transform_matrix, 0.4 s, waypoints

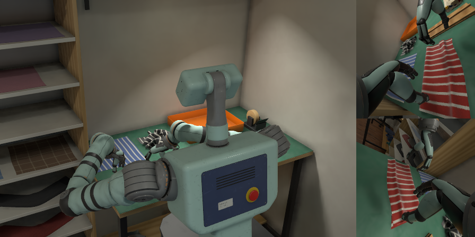R 523 -26 74, 1 1 -100, 69 73 2, 52, tips 13 7 104, 18 72 105, 3 72 105. L 569 129 73, 1 -2 -100, -69 72 -2, 51, tips 13 -8 105, 18 -71 105, 4 -71 105. Base. Camera -784 619 1013, 78 -44 -44, -48 -87 2
right matrix: -0.727 0.687 0.015 0.523 0.687 0.727 0.012 -0.026 -0.003 0.019 -1.000 0.074; gripper: 0.052; thumb: 0.013 0.007 0.104; index: 0.018 0.072 0.105; middle: 0.003 0.072 0.105
left matrix: -0.724 -0.689 0.013 0.569 -0.690 0.724 -0.015 0.129 0.001 -0.020 -1.000 0.073; gripper: 0.051; thumb: 0.013 -0.008 0.105; index: 0.018 -0.071 0.105; middle: 0.004 -0.071 0.105
base: 0.000 0.000 0.000

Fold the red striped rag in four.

right matrix: -0.944 0.329 0.007 0.512 0.329 0.944 0.022 0.011 0.001 0.023 -1.000 0.078; gripper: 0.053
left matrix: -0.944 -0.331 0.002 0.592 -0.331 0.944 -0.018 0.099 0.004 -0.018 -1.000 0.076; thumb: 0.013 -0.007 0.105; index: 0.018 -0.072 0.105
